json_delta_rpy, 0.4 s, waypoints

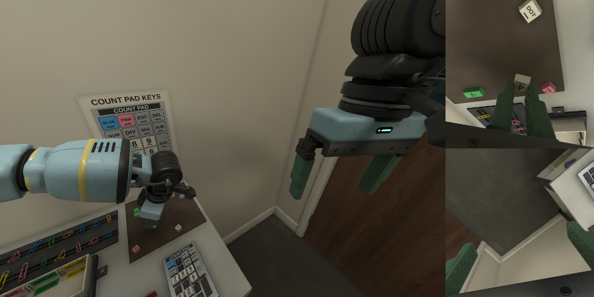R 385 -197 305, 0 0 -100, 0 100 0, 110. L 527 183 65, 3 38 -92, -100 5 -1, 15. Base. Camera 225 -8 473, 87 -8 -49, -9 -100 0

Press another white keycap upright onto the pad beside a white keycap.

{"right": {"position": {"x": 0.1, "y": 0.0, "z": -0.2}}, "left": {"position": {"x": -106.8, "y": -71.9, "z": 4.7}, "rotation": {"roll": -0.1, "pitch": 0.5, "yaw": -38.4}, "grip": 0.11}, "base": {"forward": -0.1, "left": -0.2, "turn_left": 0.0}}
